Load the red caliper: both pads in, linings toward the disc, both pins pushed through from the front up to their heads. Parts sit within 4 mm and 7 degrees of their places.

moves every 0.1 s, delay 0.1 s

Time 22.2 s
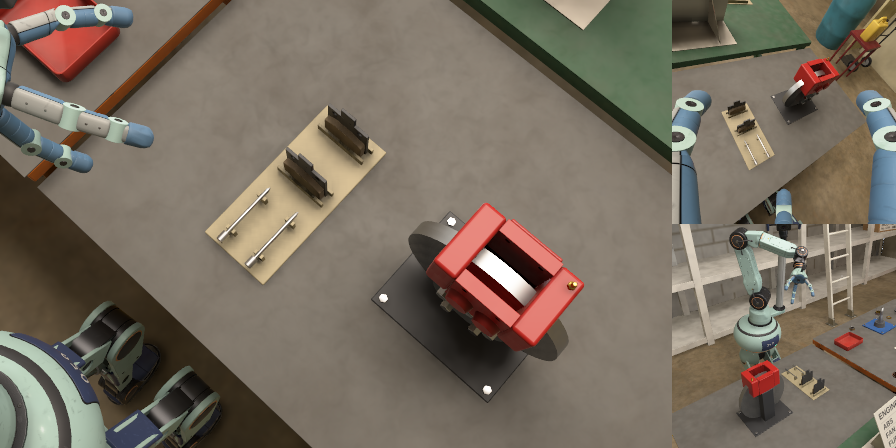C576 R444655317579561502495509401142t500418647i571541647m429541647e395594232

hold
R500497500
R500489500e500491500
R500480500e499481500
R501475502501500500500e499475500
R502475502e499477500
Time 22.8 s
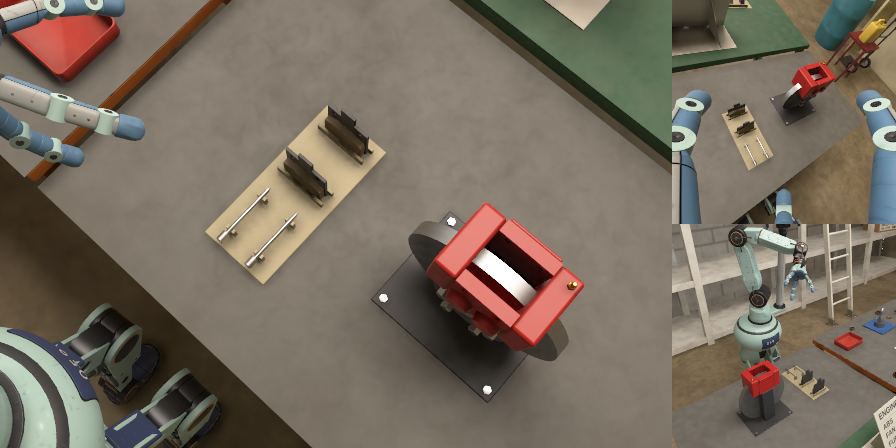C576 R444647317579561502495510401142t500418647i571541647m429541647e395587231

R501476500e498478500
R500481499e498479501
R499487500e498480502
R499496500499500500500e499486503
hold
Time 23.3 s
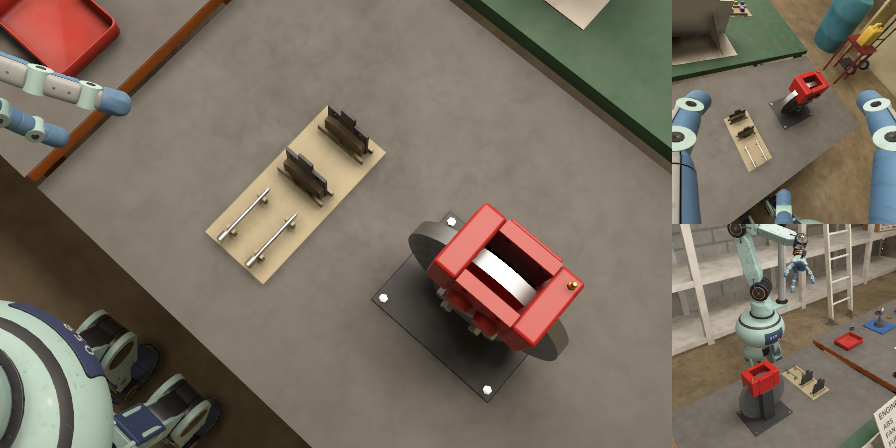C576 R444637317580560502495510401142t500418647i571541647m429541647e394578231

hold
hold
hold
R502504503503504502500t500503500i497498500m503498500
R503510507507509505500t500512500i490494500m510494500
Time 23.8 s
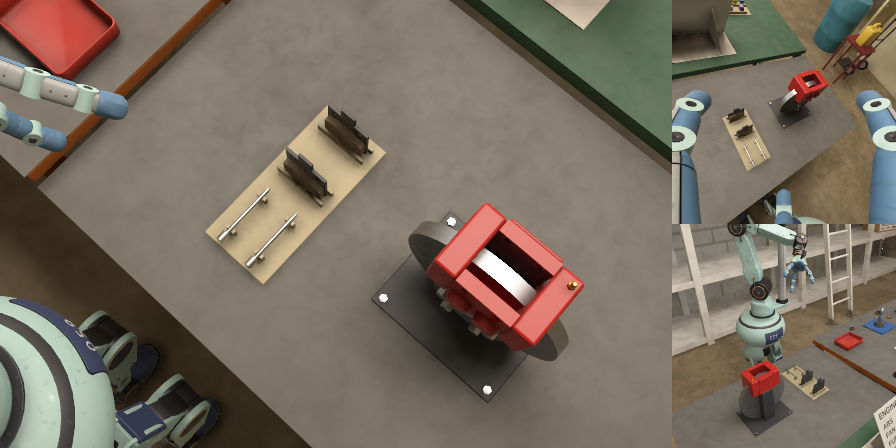C576 R444639317579561501493511401142t500419647i570540647m430540647e393576233

R503517509512515507500i490494500m510494500
R503523509516521509500t500510499i491495499m509495499
R504526510518524509500t500506500i491495500m509495500
R505527511518526509500t500505500i490495500m510495500
R506528511518527509500t500505500i490494500m510494500
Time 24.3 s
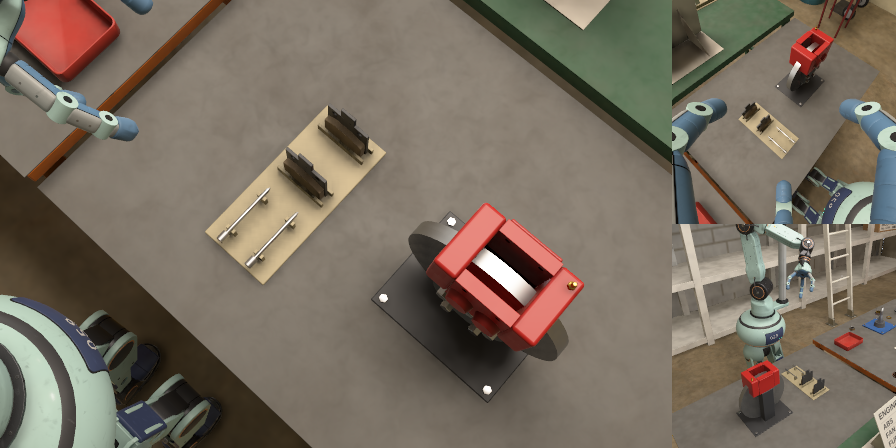C576 R446652322567574491452533419111t500434647i554531647m446531647e392574247

R506527511517528508500t500507500i490494500m510494500
R507527510517529507500t500508500i490494500m510494500
R508527509516529506500t500508500i490494500m510494500
R508527508515529506500t500508500i490494500m510494500
R508526509515529505500t500509500i490494500m510494500
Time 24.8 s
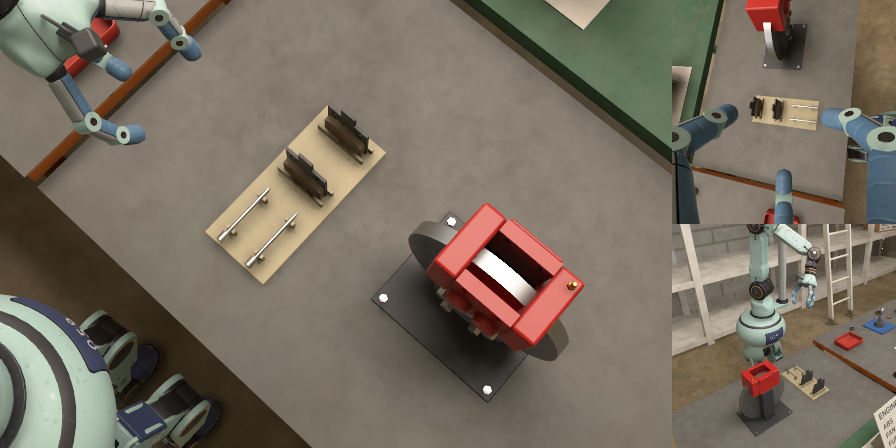C576 R449666326551585484417543463083t500444647i541523647m460523647e394574260

R509525509514529504500t500509500i489494500m511494500
R510525508513530504500t500511500i489494500m511494500
R511525507513531504500t500512500i489494500m511494500
R512525507512531503500t500512500i495497500m505497500
R513525507512531503500t500512500i495497500m505497500
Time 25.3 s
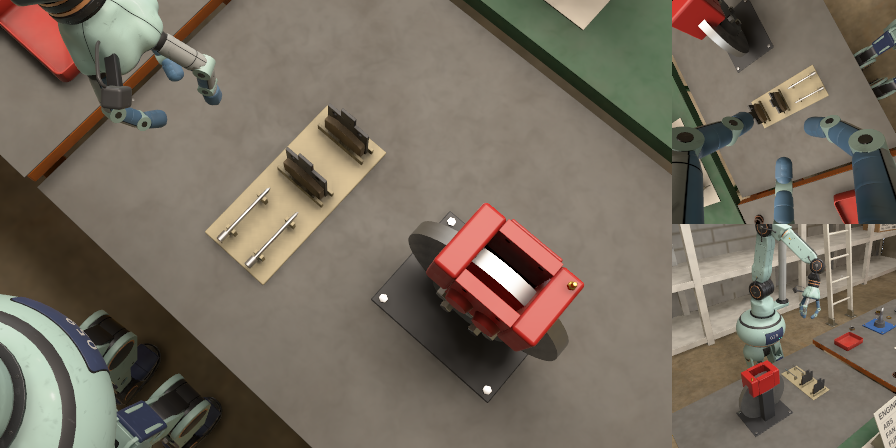C576 R454681331532593482412536531046t500463647i524514647m476514647e402577276

R513525506511531503500t500513500i496498500m504498500
R514524505510532502500t500504499i493496498m507496498
R514524505510532502500t500513495i481489491m519489491
R515524505510531502500t500505499i495497498m505497498
R516524503509532502500t500512496i489494494m511494494
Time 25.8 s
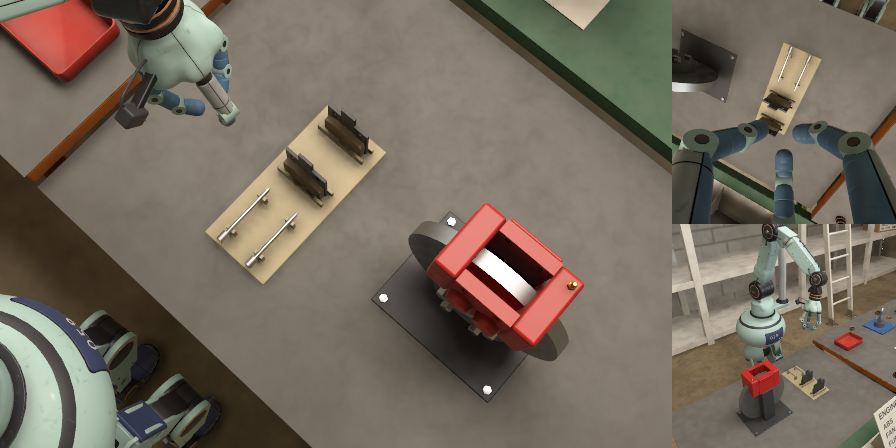C576 R462695334517597485447522582014t500479644i511506642m489506642e412582286

R517524502508533502500t500497503i510506505m490506505
R518524502507532501500
R518525501507532501500t500494503
R519526500507533501500
R520527499507533502500i502501500m498501500
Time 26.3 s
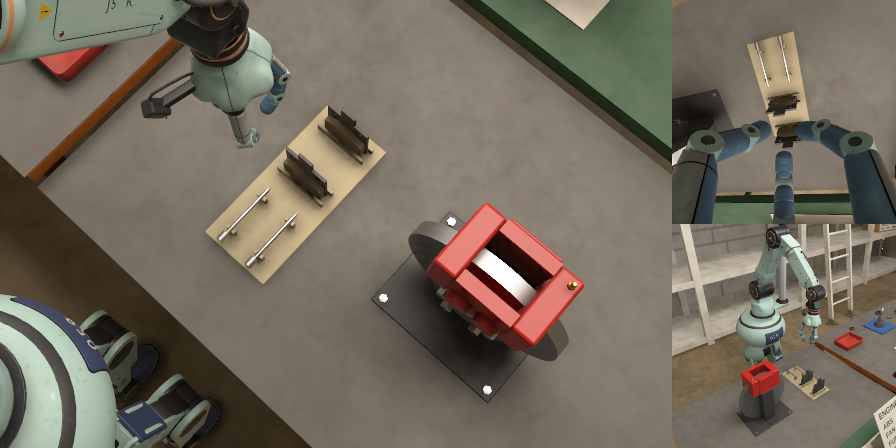C576 R470707335508599490499510600030t500477647i519511647m480511647e421587291

R520528499506532502500
R520533497505533501500
R520538496505532501500
R517540496504526501500
R513539496503519500500
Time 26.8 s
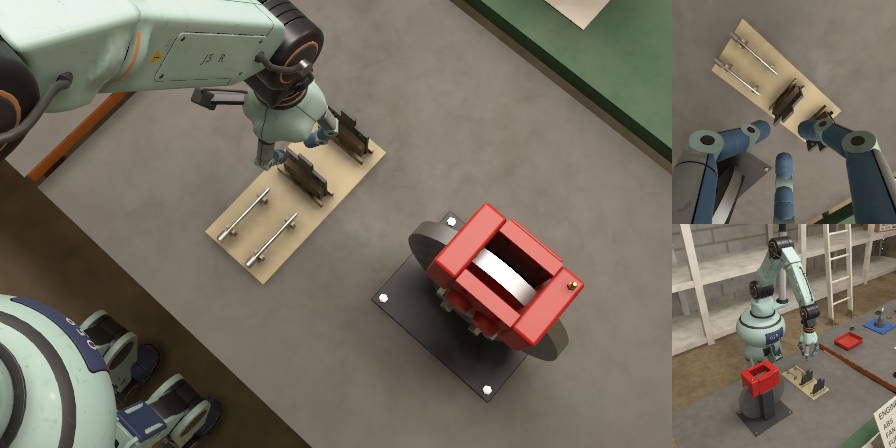C576 R481726334500600497556502583032t500476647i521512647m479512647e436597297

R507531497502510499500
R501521499501504500500
R499510500
R500503500
hold
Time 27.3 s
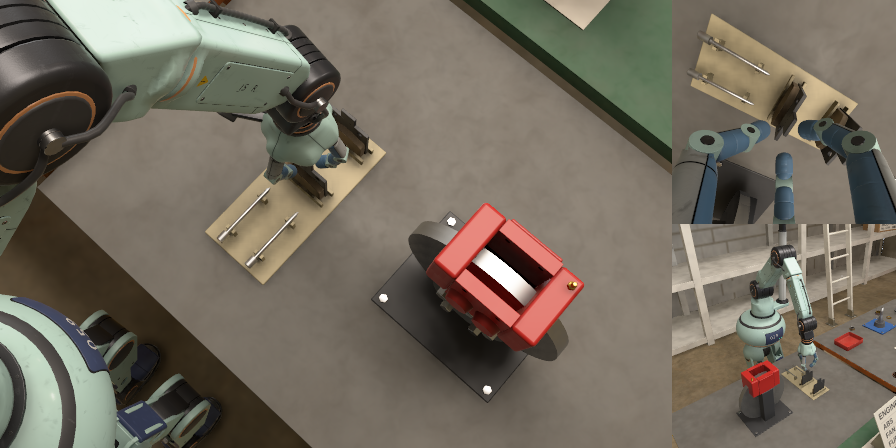C576 R483738333500600499567501574032t500476647i521512647m479512647e444605300

hold
R501506502
R503511505
R503515506
R502516504501500499500
R501515502
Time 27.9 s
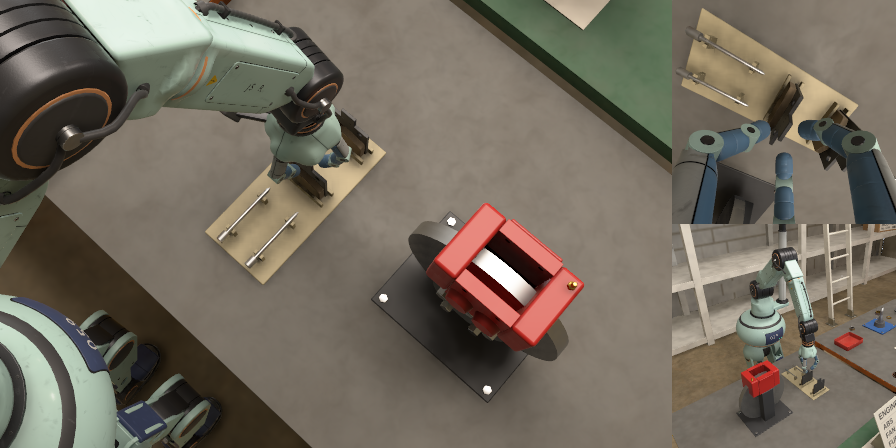C576 R484742335500600499567501574032t500476647i521512647m479512647e445609302

R500512500
R500507500500500500500
hold
hold
Rt500505500i496497500m504497500
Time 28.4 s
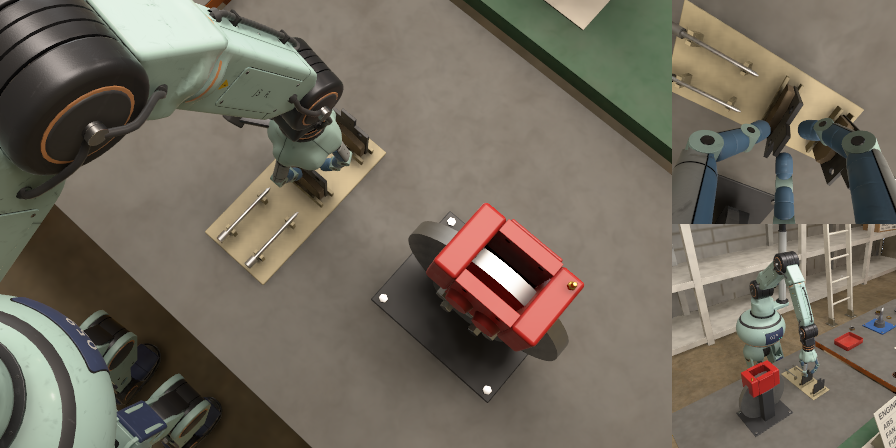C576 R484747335500600500567500574032t500476647i521512647m479512647e447612304

hold
Rt500505500i496497500m504497500
Rt500505500i495498500m505498500
Rt500505500i495498500m505498500
Rt500505500i495498500m505498500
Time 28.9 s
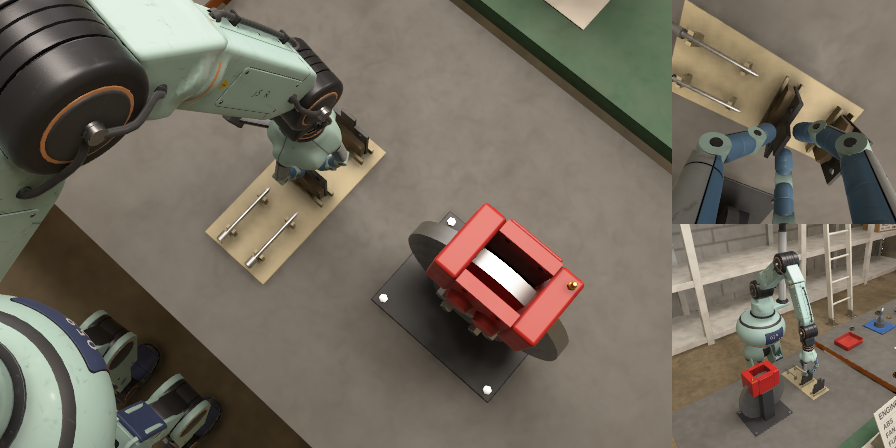C576 R484747335500600500567500574017t500484647i515509647m485509647e447612304

Rt500505500i495497500m505497500
Rt500505500i495497500m505497500
Ri495497500m505497500
Rt500500499i500499499m505496499
Rm506496499
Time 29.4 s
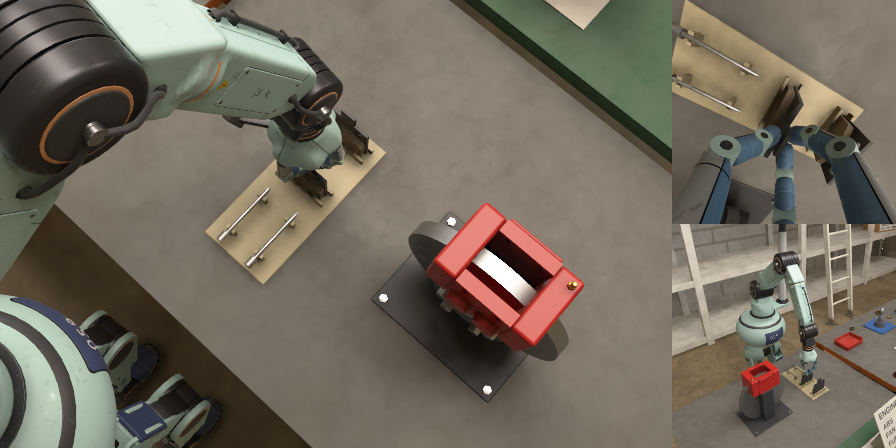C576 R484747335501600500567500574007t500488648i509506648m491506648e447612304

Rt500508496i492494495m508495495
Rt500521489i477486484m521487483
Rt500531480i466480471m531480469
Rt500532477i466479467m533479465
R500498500i466479467
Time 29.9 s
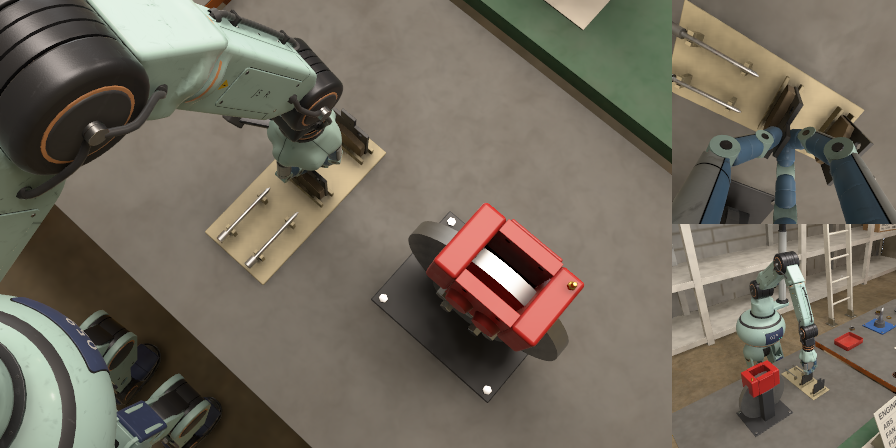C576 R484747335500600500567500574000t500490646i506505645m496505645e447612304

R500494500
R500488500
R500479500
R501468499
R508458496499500500500
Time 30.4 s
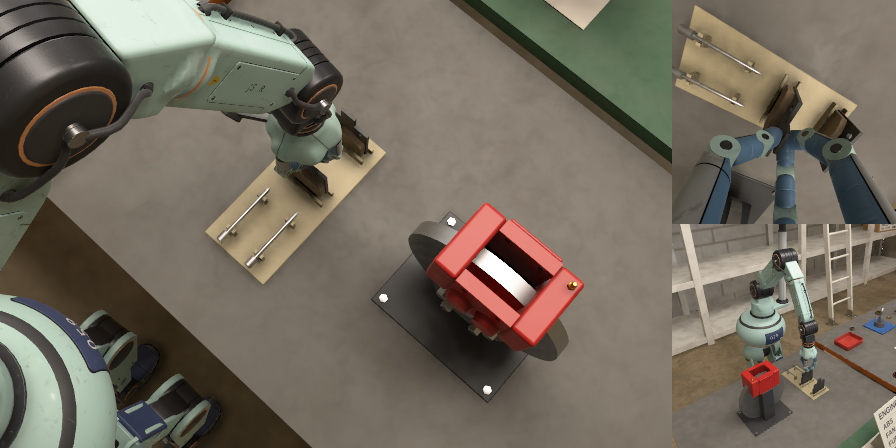C576 R484741335501600500567499574000t500490646i505505645m495505645e445609303

R516451492498500499500
R524448488498500499500
R528447485498500498500
R531446484497500498500
R531446485497500498500
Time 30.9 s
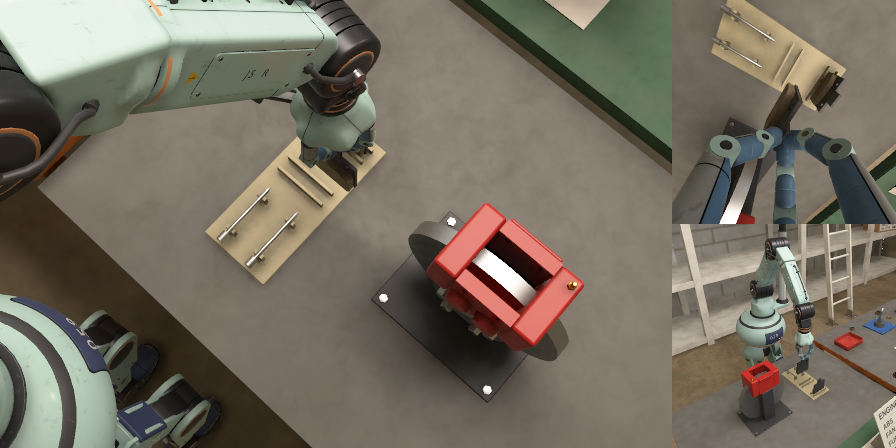C576 R496714329503600498567499574000t500490646i505505645m495505645e439597292

R531446485497500498500
R530447484497500498500
R531448483497500498500
R534451481497500498500
R537459476497500498500
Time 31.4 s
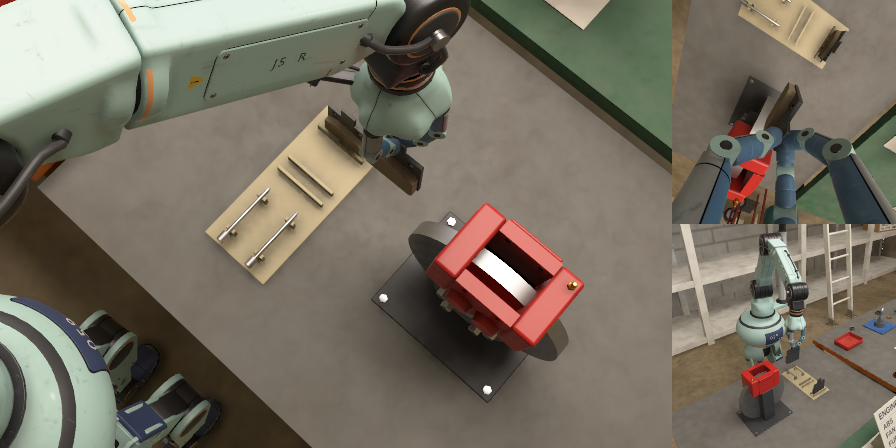C576 R513685320507600493567501574000t500490646i505505645m495505645e438592284

R540468471497500498500
R542479466498500498500
R543490463498500498500
R541499463498501498500
R536505467498500498500
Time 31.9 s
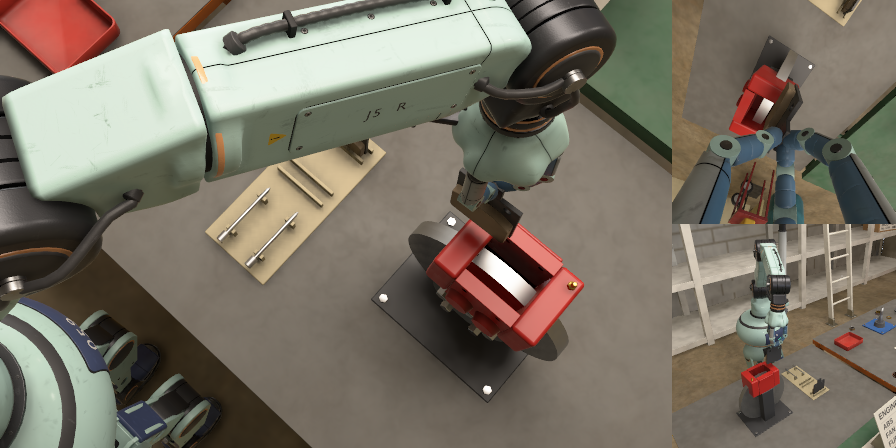C576 R535672302509599489567501574000t500490646i505505645m495505645e447597279

R525509477
R515510487
R506506495
hold
hold
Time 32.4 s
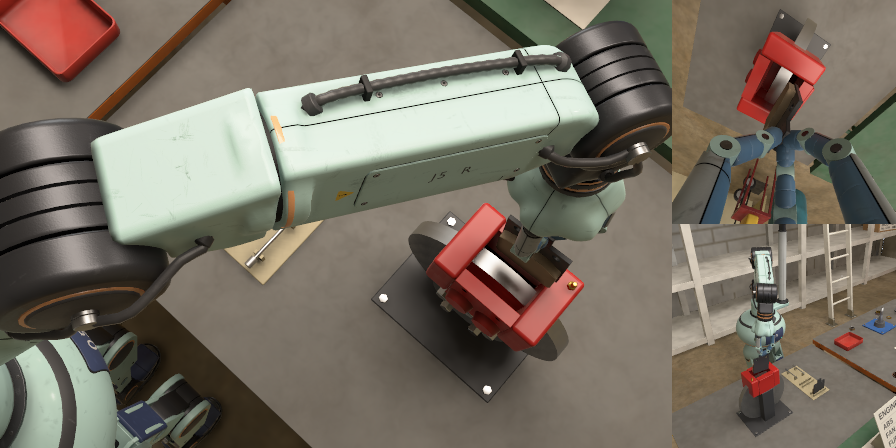C576 R545676293511599488567502574000t500490646i505505645m495505645e456604276

hold
R500502502499501499500
R500505504499501498500
R499507504
R499506502
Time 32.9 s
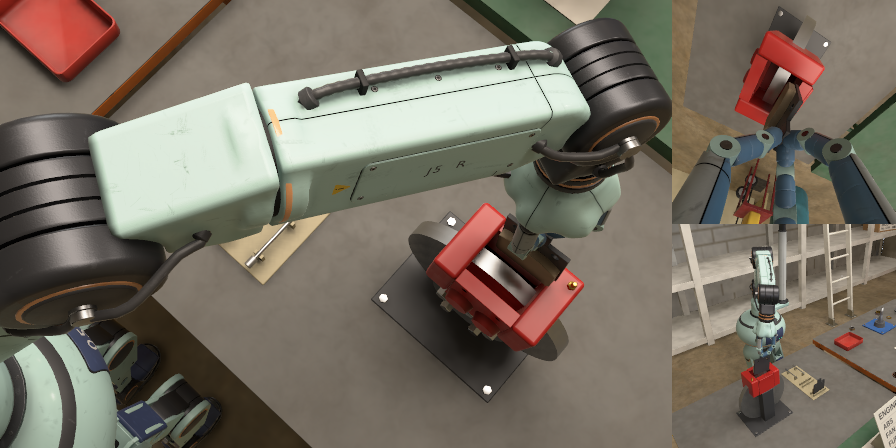C576 R545679295512598487568501574000t500490646i505505645m495505645e455604277

R498506503
R497506504
R500509501503500503500
R505512496506500505500
R508514493507500506500
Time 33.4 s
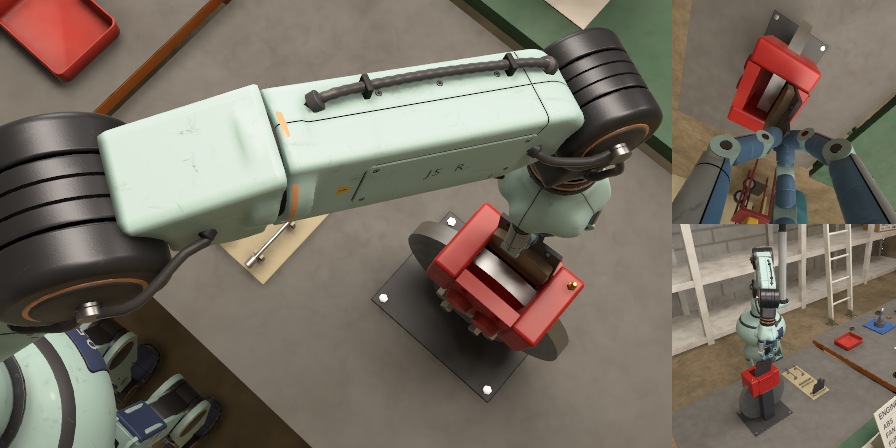C576 R545683295510599490568501574000t500490646i504505645m495505645e456605277

R507513493507500506500
R504508496
hold
hold
hold
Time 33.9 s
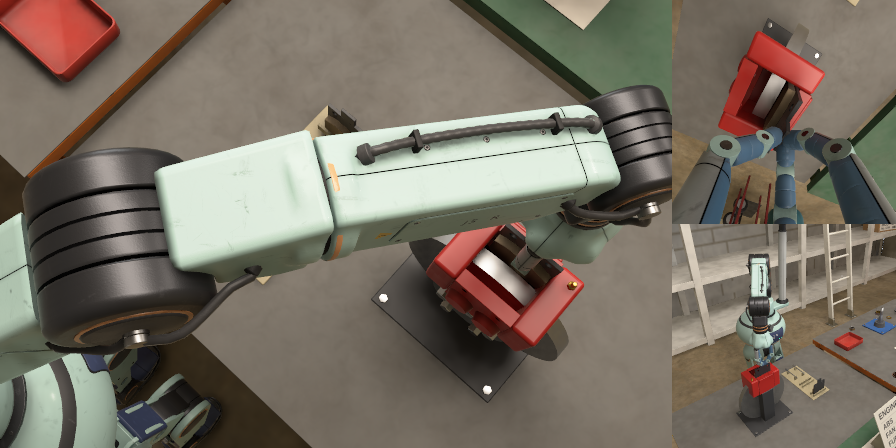C576 R547687293503600498568500574000t500490646i505505645m495505645e462610274

hold
R500507500
R500515500
R500518500500500501500
R500517500
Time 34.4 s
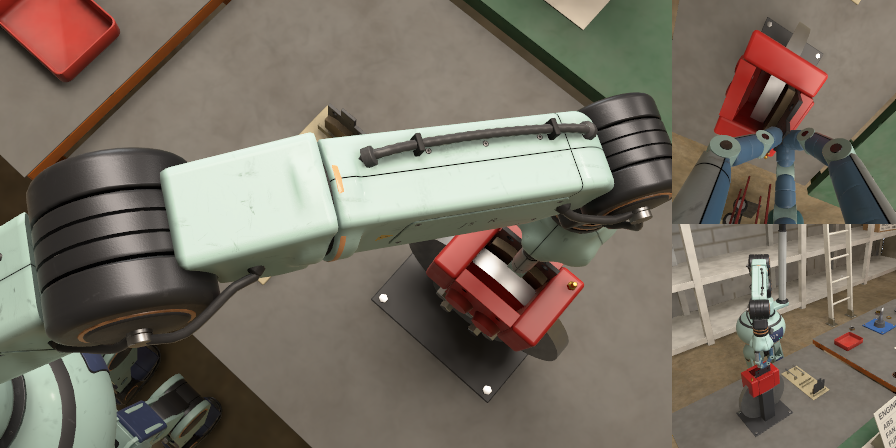C576 R547692293503600497568500574000t500490646i505505645m495505645e462611275

R500514500
R499509500
R499505500
R500504500t500524484i474483477m527483476
Rt500509496i490494494m510494494
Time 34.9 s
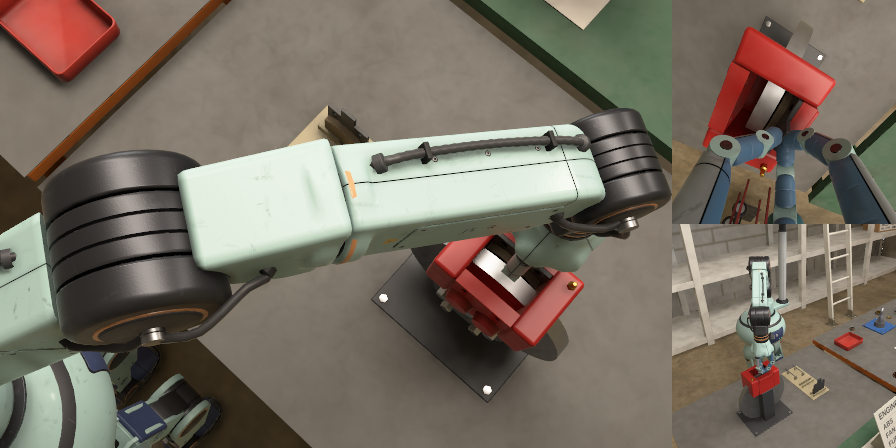C576 R547698293503600498568500574000t500490646i505505645m495505645e464613275

Rt500499500i501500500m499500500
Rt500497500i502501500m498501500
Rt500495499i504502499m496502499
Rt500487499i511505500m488506500
Ri512505501
